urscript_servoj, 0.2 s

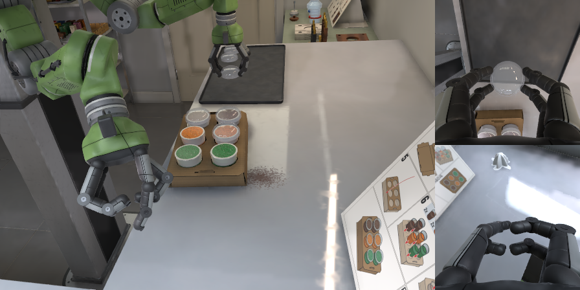R joints 36 -31 51 93 138 84 -91, 411 -528 181, 35 -61 -71, -87 -50 0, 0, tips 0 0 147, 18 11 108, -18 11 108, -18 -11 108. L joints 0 -21 49 81 126 140 -52, 431 198 92, 0 1 -100, 100 3 0, 49, tips 18 32 146, 18 -32 146, -18 -33 146, -18 33 146. Torso joints 832. Base. Camera 618 -856 545, -20 80 -56, 98 17 -9
servoj([0.6342, -0.5494, 0.8868, 1.6186, 2.4167, 1.4581, -1.5845]) # right
rq_move(255) # right
set_thumb([0.000, 0.000, 0.147]) # right
set_index([0.018, 0.011, 0.108]) # right
set_middle([-0.018, 0.011, 0.108]) # right
set_ring([-0.018, -0.011, 0.108]) # right
servoj([-0.0069, -0.3714, 0.8566, 1.4152, 2.1915, 2.4390, -0.9005]) # left
rq_move(156) # left
set_thumb([0.018, 0.032, 0.146]) # left
set_index([0.018, -0.032, 0.146]) # left
set_middle([-0.018, -0.033, 0.146]) # left
set_ring([-0.018, 0.033, 0.146]) # left
set_torso([0.832])
set_base([0.000, 0.000, 0.0000])

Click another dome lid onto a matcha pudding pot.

servoj([0.6347, -0.5492, 0.8868, 1.6184, 2.4182, 1.4577, -1.5853]) # right
set_index([0.018, 0.011, 0.109]) # right
servoj([-0.1865, -0.3643, 0.8395, 1.4422, 2.1741, 2.4786, -0.7388]) # left
rq_move(186) # left
set_thumb([0.018, 0.030, 0.146]) # left
set_index([0.018, -0.029, 0.145]) # left
set_middle([-0.018, -0.028, 0.146]) # left
set_ring([-0.018, 0.028, 0.146]) # left
set_base([0.000, 0.000, -0.0002])
